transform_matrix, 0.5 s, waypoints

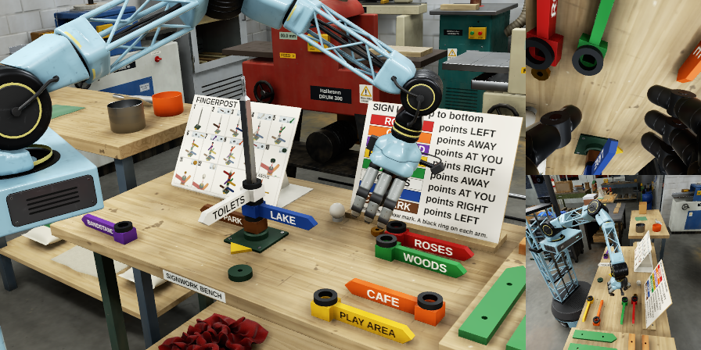R 761 -145 143, -22 27 -94, -81 -59 2, 71, tips 0 -48 176, 30 45 178, 0 46 178, -30 46 178. Base. Camera -79 -1100 711, 47 81 -36, 85 -53 -7
matrix: 0.543 -0.810 -0.222 0.761 -0.765 -0.586 0.268 -0.145 -0.347 0.024 -0.938 0.143; gripper: 0.071; thumb: 0.000 -0.048 0.176; index: 0.030 0.045 0.178; middle: 0.000 0.046 0.178; ring: -0.030 0.046 0.178
base: 0.000 0.000 0.000

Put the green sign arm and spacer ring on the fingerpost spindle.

matrix: 0.276 -0.956 -0.097 0.809 -0.902 -0.292 0.319 -0.158 -0.333 -0.001 -0.943 0.063; thumb: 0.000 -0.049 0.176; index: 0.030 0.046 0.178; middle: 0.000 0.047 0.178; ring: -0.030 0.045 0.178
